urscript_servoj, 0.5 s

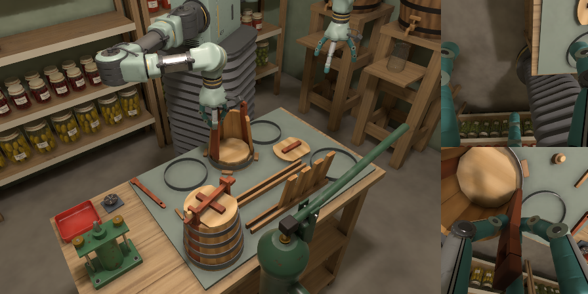R joints 90 94 -89 135 -127 112 -59, 278 -434 197, 0 -3 -100, -44 -90 3, 9, tips 0 -17 146, 8 6 144, -8 6 143. L joints 97 13 -86 78 -124 119 -64, 544 27 276, 0 0 -100, 0 -100 0, 142, tips 0 82 147, 71 -41 147, -71 -41 147. Torso joints 407. Base. Camera 742 -1198 856, -38 66 -65, 88 47 -4
servoj([1.5781, 1.6429, -1.5614, 2.3533, -2.2220, 1.9527, -1.0375]) # right
rq_move(239) # right
set_thumb([0.000, -0.017, 0.146]) # right
set_index([0.008, 0.006, 0.144]) # right
set_middle([-0.008, 0.006, 0.143]) # right
servoj([1.6991, 0.2241, -1.5066, 1.3651, -2.1721, 2.0768, -1.1211]) # left
rq_move(0) # left
set_thumb([0.000, 0.082, 0.147]) # left
set_index([0.071, -0.041, 0.147]) # left
set_middle([-0.071, -0.041, 0.147]) # left
set_torso([0.407])
set_base([0.000, 0.000, 0.0000])

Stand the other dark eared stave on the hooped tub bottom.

servoj([1.5725, 1.6482, -1.5655, 2.3573, -2.2234, 1.9424, -1.0331]) # right
rq_move(254) # right
set_thumb([0.000, -0.003, 0.139]) # right
set_index([0.009, -0.004, 0.142]) # right
set_middle([-0.009, -0.003, 0.141]) # right
set_base([0.000, 0.000, 0.0005])
